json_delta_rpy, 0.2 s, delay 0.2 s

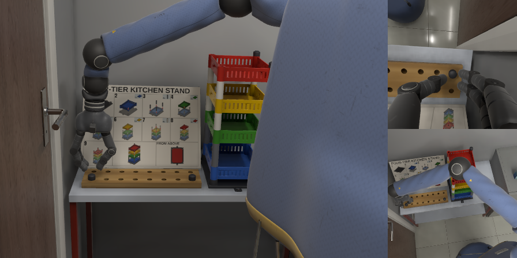R 813 285 75, 1 5 -100, 40 91 5, 23, tips 0 -23 176, 15 22 178, -15 22 178. Camera -477 666 641, 82 -47 -31, -48 -87 5

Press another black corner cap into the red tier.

{"arm": {"position": {"x": 0.1, "y": -0.1, "z": 0.0}}}
